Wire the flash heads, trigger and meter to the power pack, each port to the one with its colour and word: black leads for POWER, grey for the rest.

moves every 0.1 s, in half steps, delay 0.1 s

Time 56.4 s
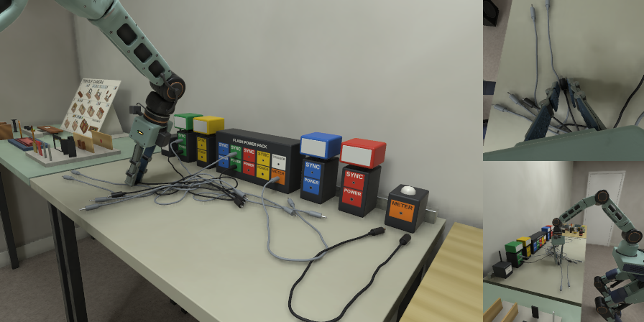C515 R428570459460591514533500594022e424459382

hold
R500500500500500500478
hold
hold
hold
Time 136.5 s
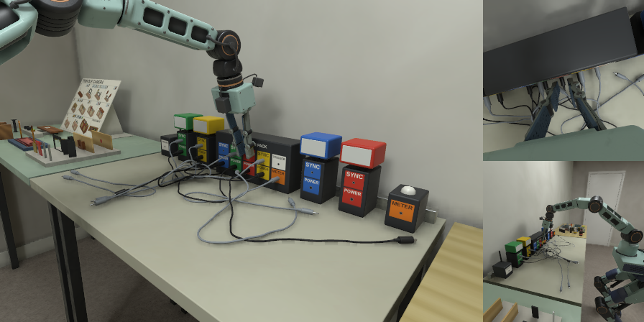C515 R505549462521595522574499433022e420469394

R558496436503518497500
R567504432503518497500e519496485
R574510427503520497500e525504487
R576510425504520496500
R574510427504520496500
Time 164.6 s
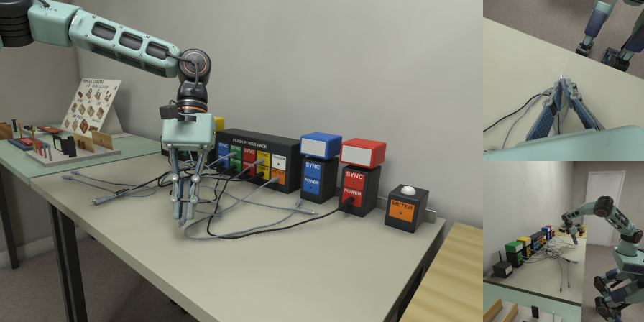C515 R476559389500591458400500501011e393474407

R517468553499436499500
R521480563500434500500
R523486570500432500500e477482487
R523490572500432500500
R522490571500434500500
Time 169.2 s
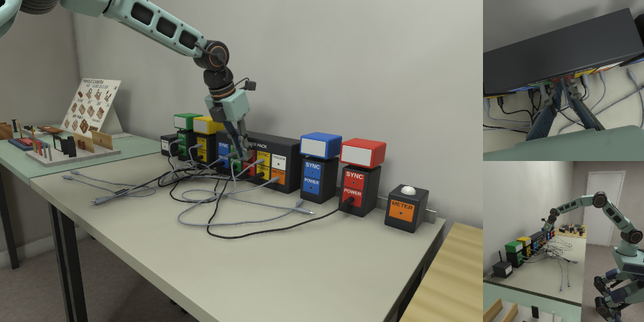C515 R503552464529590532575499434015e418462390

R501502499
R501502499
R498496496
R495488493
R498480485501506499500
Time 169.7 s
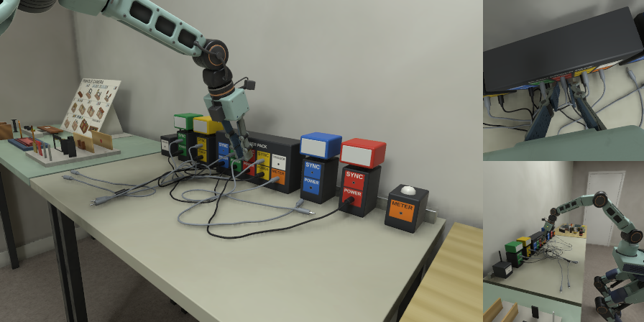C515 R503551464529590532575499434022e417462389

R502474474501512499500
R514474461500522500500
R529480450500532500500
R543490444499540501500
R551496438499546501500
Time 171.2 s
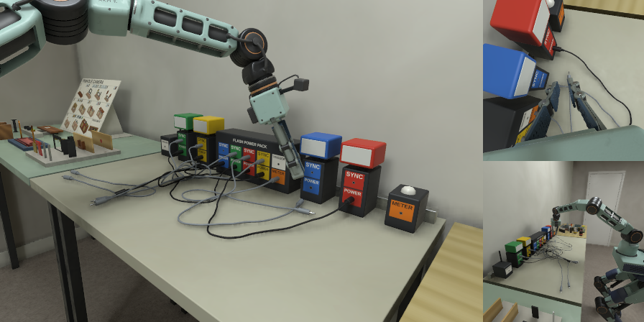C515 R534550421541591489474500403022e424473395

R512540487499526499500
R508528491500516500500
R503512497500508500500
R499504499
hold
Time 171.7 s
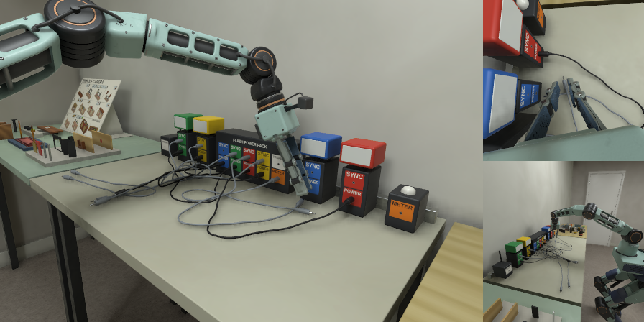C515 R537558418538590481457499410022e429482398

hold
R500506500e497506506
R500518500
R501530499
R501538499500498500500
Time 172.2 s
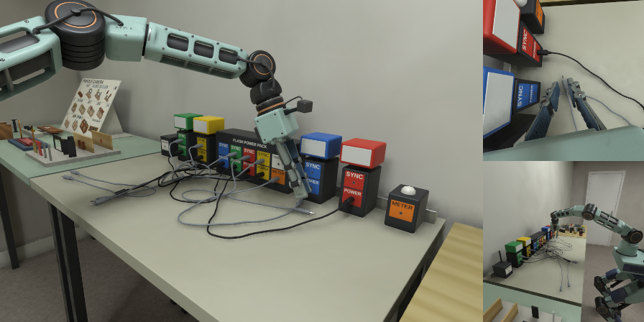C515 R536560418538590481457499410022e429483399

R500540500
R500534500
R500522500
R500514500
hold
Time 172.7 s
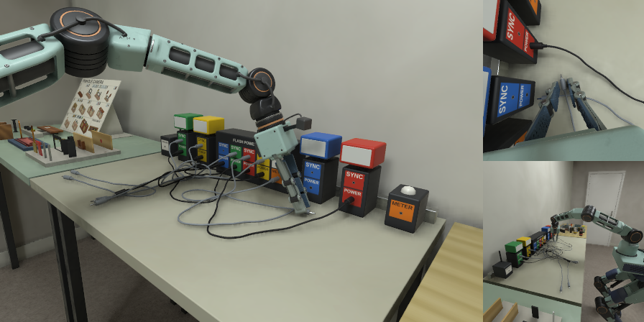C515 R537569418539590481458499409022e429486400

hold
hold
R500500500500500500478
hold
hold
hold
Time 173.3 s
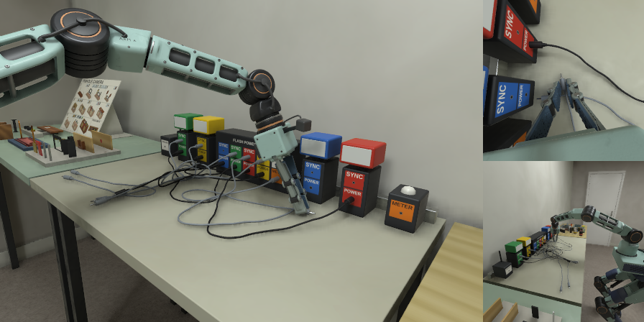C515 R536569418539590481458499409012e429487400

hold
hold
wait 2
R500496500
R500490500
R501480499500494500500
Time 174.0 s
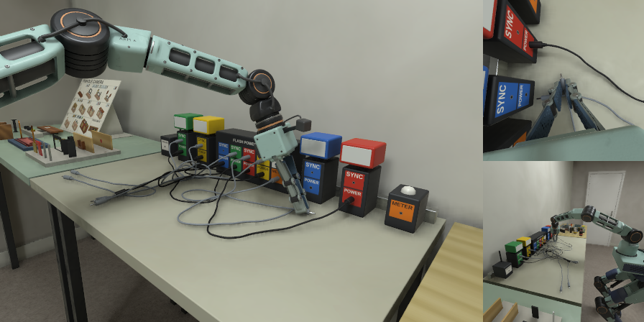C515 R536569418539590481458499409011e429487400

R503470497499486501500
R506462497497478500500
R508458497494466500500
R511460494494456500500
R515464492494452500500
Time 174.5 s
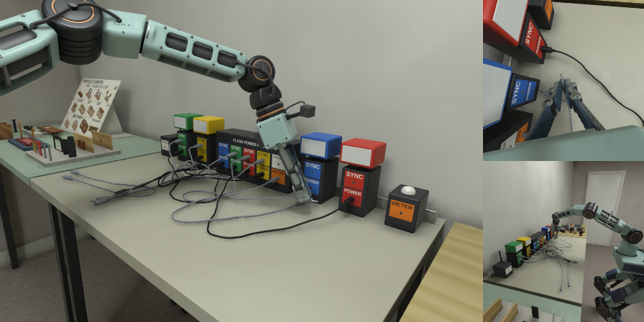C515 R538561417541590486474497403011e428480397

R521470489493450499500
R528476484493448499500
R530482482493446499500
R532486480494448497500
R532488480496448496500
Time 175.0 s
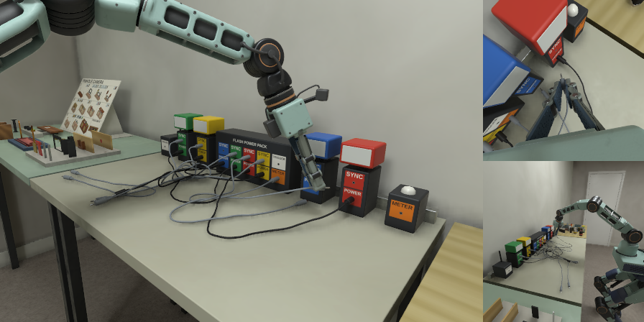C515 R544553414544590501521490403011e432469386

R533488476496446496500
R533490479496448496500
R532492483496452496500e535500456
R528496490496460496500e530508467
R525502496497470494500e528510475
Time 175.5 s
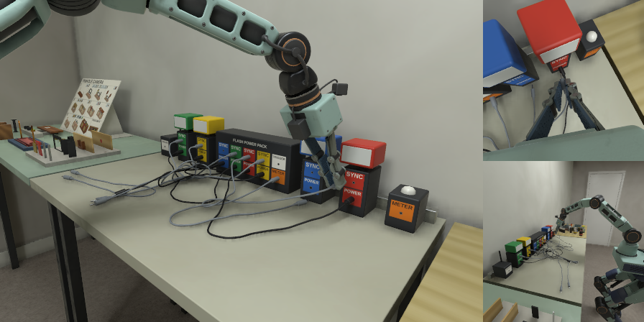C515 R552551408543589517563485424011e441465372

R520504502498482496500
R512506505
R506506505
R503502503500500500500
hold
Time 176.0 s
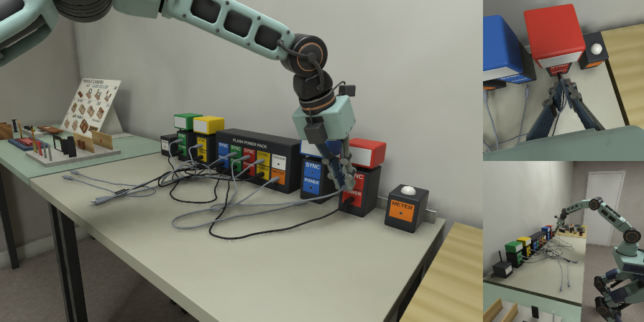C515 R557552408542588522573482434011e446468369

hold
hold
R502500504
R505500510
R509500514
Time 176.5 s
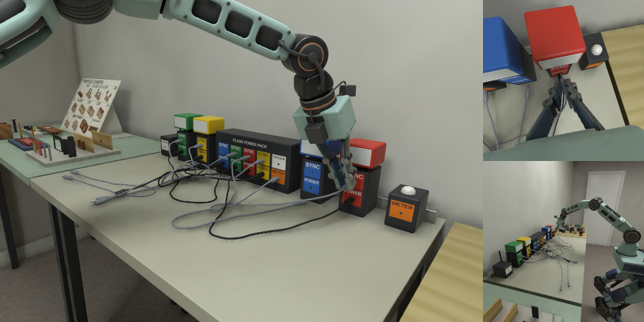C515 R557552409542588523573482434011e446468369

R512500514
R512500511
R510500509
R512500514
R512498516
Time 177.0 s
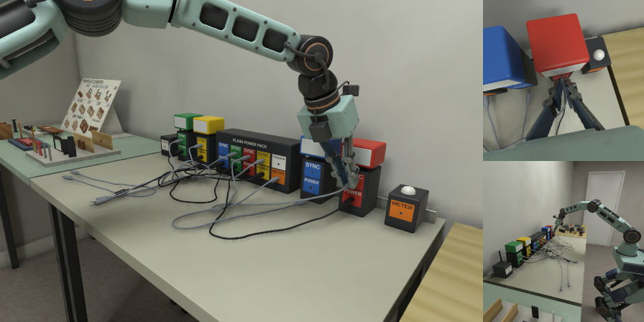C515 R560552412542588522573482434011e448472370

R512498519
R514498521
R511498518
hold
R505498510
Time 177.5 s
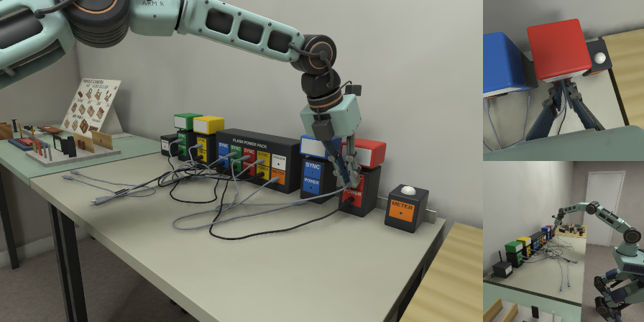C515 R561552413541589521573482434011e450476371

R502500504
R499500499
R497500497
R496500496
hold
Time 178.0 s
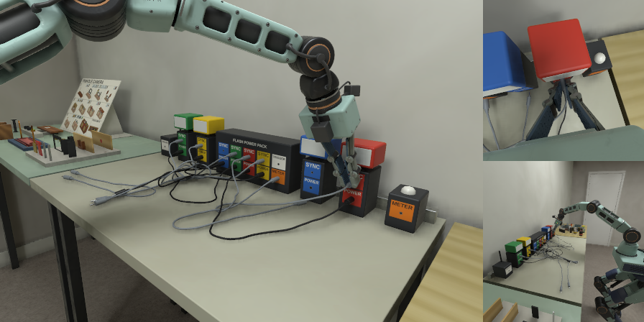C515 R561552413542588523573482434011e449474371

hold
R497498497499500501511
hold
hold
R499500499
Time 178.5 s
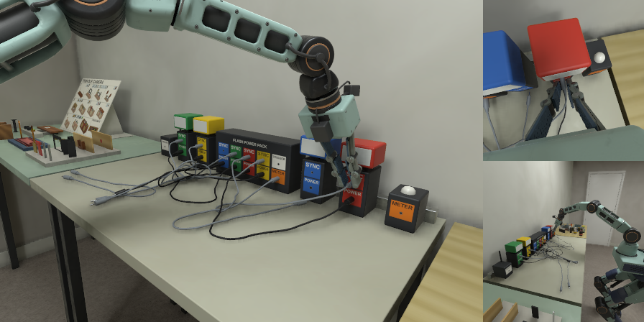C515 R560551413542588522573482434021e449474371

hold
R497496497
R493490496
R487484496501498501500
R481480497501494501500
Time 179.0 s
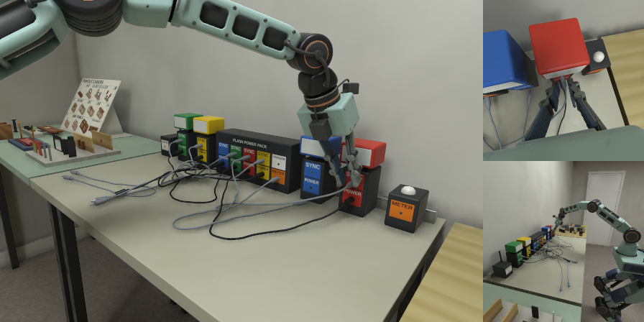C515 R559550412542588522573482435022e448472370

R473484503503490503500
R462494515503484506500
R457512526505478510500
R455522535506474511500
R454532539505472513500
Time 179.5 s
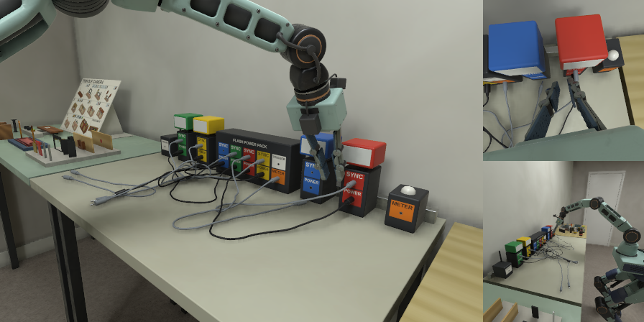C515 R550549416534589531583488445022e446467367

R452532541502472513500
R456530536502474513500
R463524532503478511500
R474518523502484507500
R484510515502490504500
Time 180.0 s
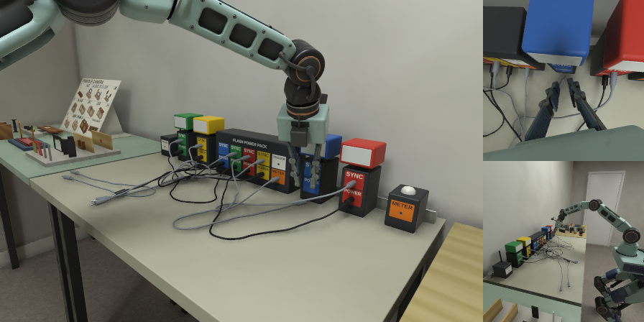C515 R539557426516591539594498465022e449470366

R492506506
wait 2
R500500500
hold
R500500500500506500500
R500502500499512501500
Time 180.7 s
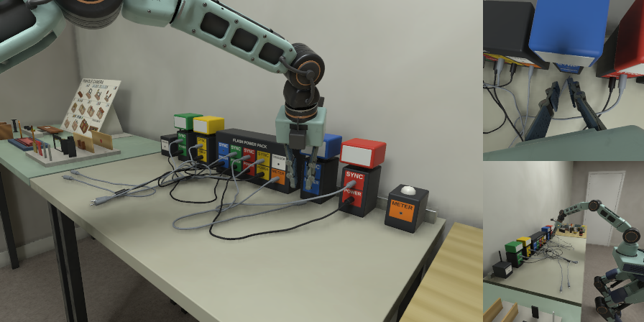C515 R538558427514591540595500468022e450472366

R499502501497520500500
R500504503497528500500
R499504504496534502500
R500504503496536502500
R499506504496538502500
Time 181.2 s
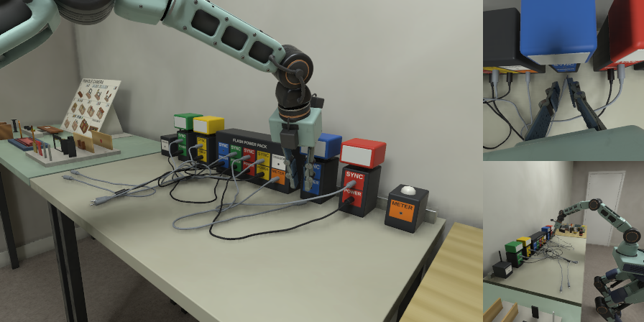C515 R538559427521592534586500449022e446469370

R500506503497536503500
R500508503497536503500
R501510501497534503500
R499518501497526503500
R500528500499518501500
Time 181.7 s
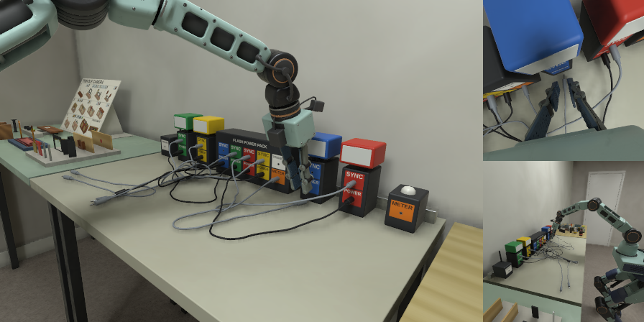C515 R538561428528593523564500423022e441470378

R500534500
R500534500e501516514
R500524500e501512511
R500516500499500499500e500506506
hold
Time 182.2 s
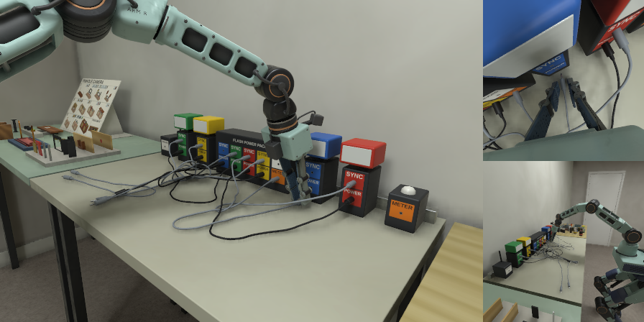C515 R538568428529593521558500418022e441474382

hold
hold
R499500501500500500478
hold
R500500500
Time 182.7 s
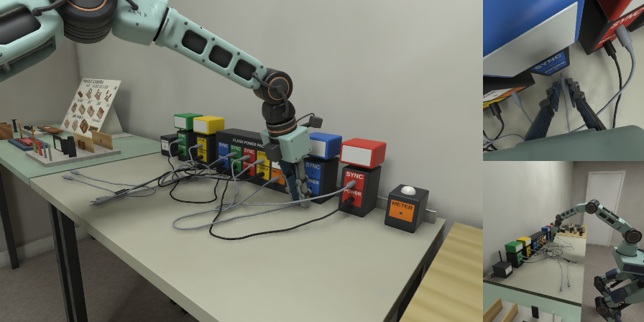C515 R538569428530593520557499418016e441474382

hold
hold
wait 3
R500498500
R500492500
R501484499
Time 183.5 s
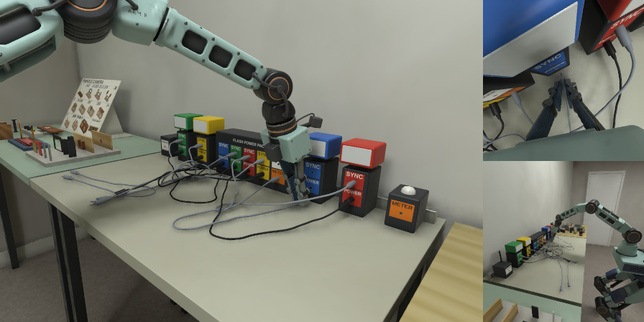C515 R538569428530593520557499418011e441474382

R503466497499498499500
R507450493494496497500
R512430487490496493500
R517422481488494492500
R526430472487492491500
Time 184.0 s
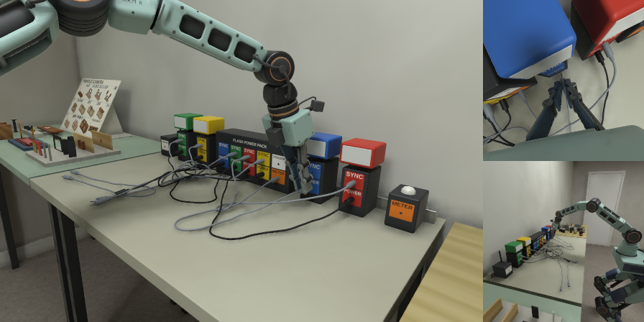C515 R539558426532593517559494420011e439471381

R536442463487492488500
R547464451485492487500
R555482442485492487500
R563496436487492488500
R565498435487492488500
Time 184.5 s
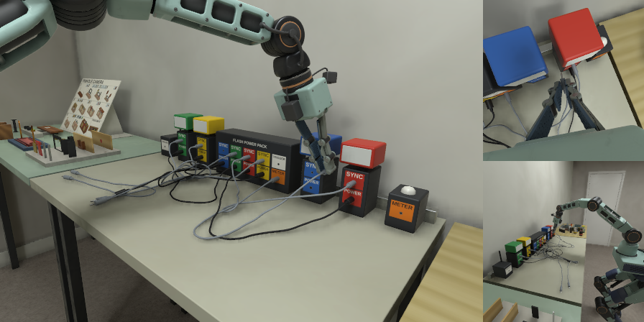C515 R549545415541591508564478426011e440469378

R563500433485492487500
R562506435487492485500
R558516439488492486500
R551530447488492486500
R542548460488492486500
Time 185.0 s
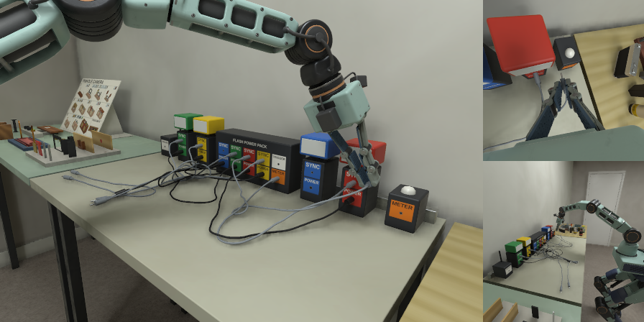C515 R566546397550586500566462435011e447474373

R531558474488494486500
R522558488491496489500
R517546499495496493500
R512528505497498497500
R507514507
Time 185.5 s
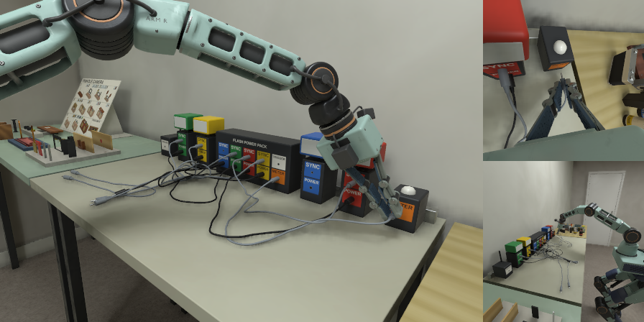C515 R574560391559581496565450442011e451481375

R503506506
hold
hold
hold
R503498506
R505498510
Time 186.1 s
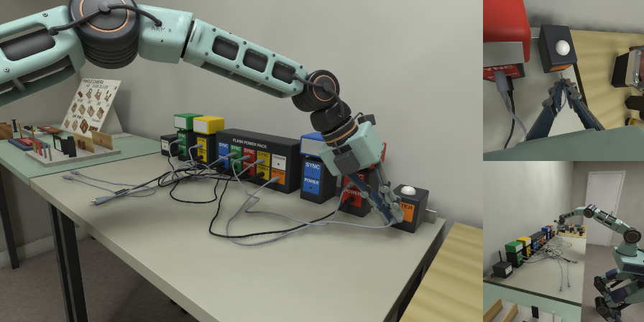C515 R575562392559581496565450443011e452483375

R508500512
R509500511
R509500511
R509500511
R509500511500498497500
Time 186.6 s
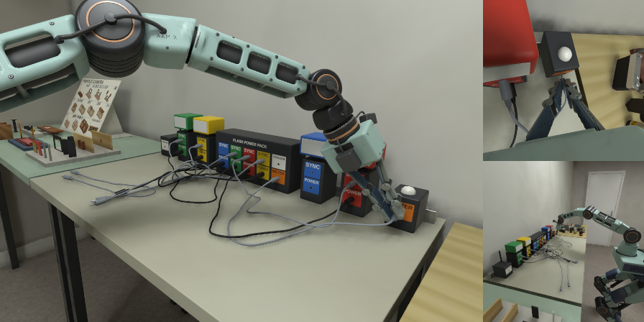C515 R577562395558581495565450443011e453487376

R511498515
R511498518
R511498521
R514496523
R514496526
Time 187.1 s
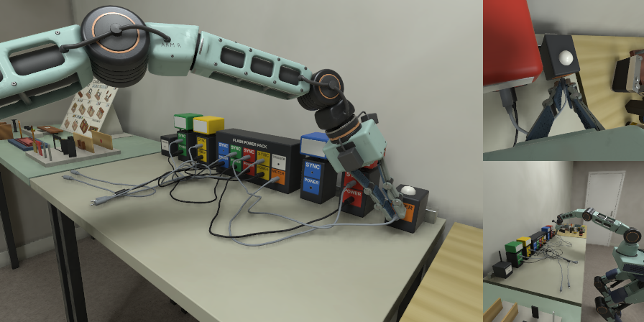C515 R579562396558581494565449443011e455491376

hold
R509498519
R506498514
R502500507
R499500501
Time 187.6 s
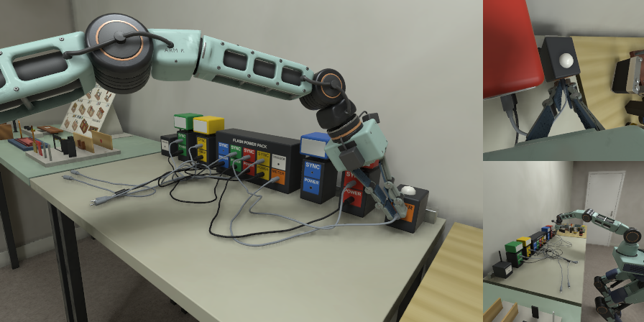C515 R579562397558581494565449443011e456492376

R496500499
hold
hold
R496500499500502503511
hold
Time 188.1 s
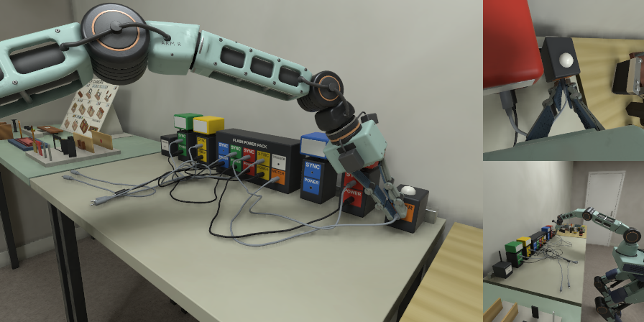C515 R579562397560580496564449443011e454489376

R496500499
hold
hold
R496494499
R491488498501498499500e485480508
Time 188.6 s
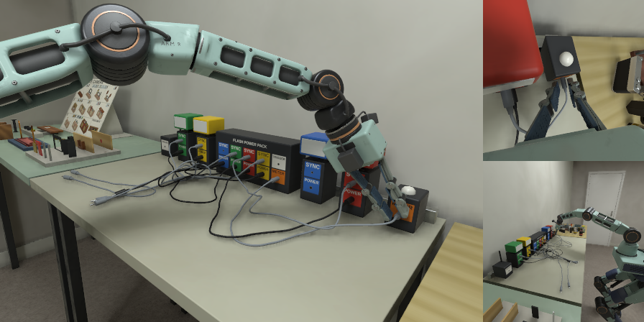C515 R579562397559581495565450443022e454489376

R483472498501492499500
R473460497500486500500
R462446498503476503500
R453446501503466506500
R441452503505456507500
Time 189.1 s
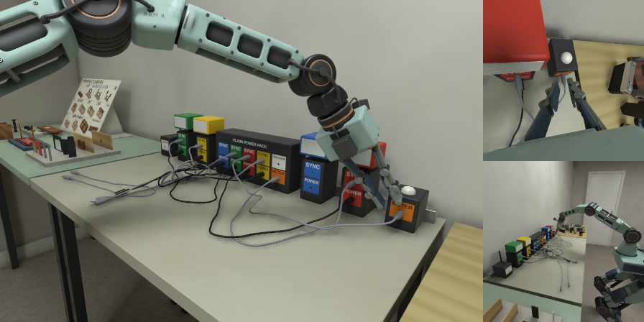C515 R573554396559581503570450449022e449476374

R428468511505450507500
R416484513503448508500
R407498516503448511500
R405504516503446511500
R405506516502446510500
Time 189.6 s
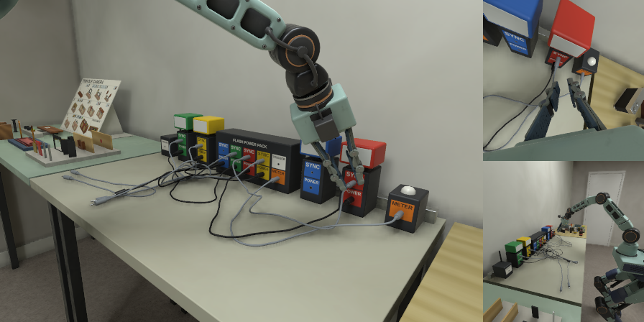C515 R553547399547584529588456484022e442456354

R405506516501446511500
R405508516501448511500
R405508516499446513500
R405508516498446511500
R407508516496446510500
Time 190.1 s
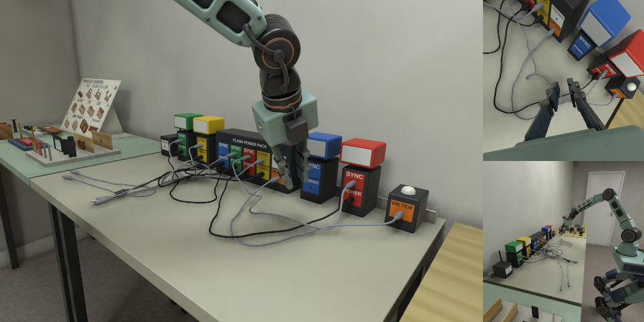C515 R527548404520586546589464528022e439451340

R406508515496448510500
R406508517496448510500
R405508519493446510500
R406508517493446510500
R407508519493448507500
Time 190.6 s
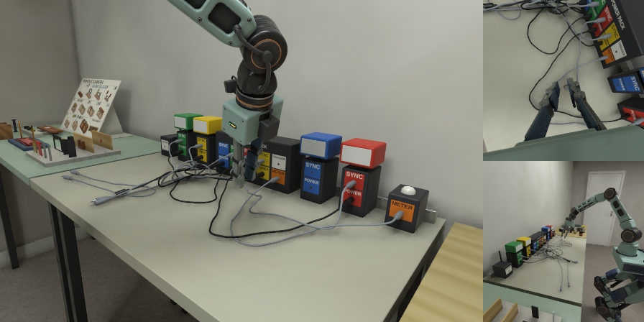C515 R501550409490589545567472569022e438450339

R407508519493448507500
R406506520492448506500
R409506520490450505500e493502534
R408506522492448503500e491500537
R405506522492448503500
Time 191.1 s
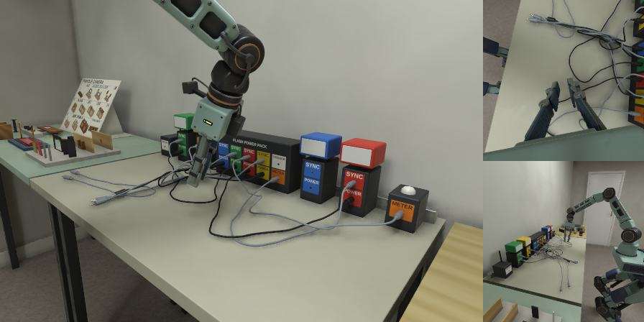C515 R476551414467590528528481594022e438450344

R406506520492448503500
R405506522490448502500
R405508522489448501500
R405506522490448499500
R405506522491448498500
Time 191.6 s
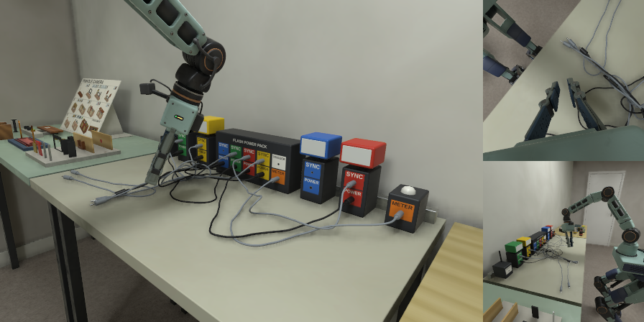C515 R451553420458591501480489597022e434451355

R408506522491448498500
R409508520491450498500
R417512520494454497500
R433516515494462497500
R457516509496474499500
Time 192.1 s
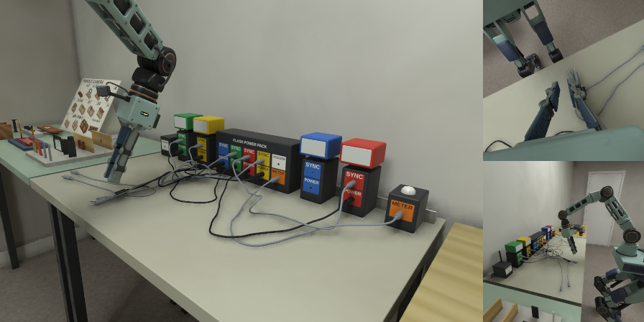C515 R426555426467591476437498578022e428452367

R476512505499484499500
R490506502500492500500
hold
hold
hold
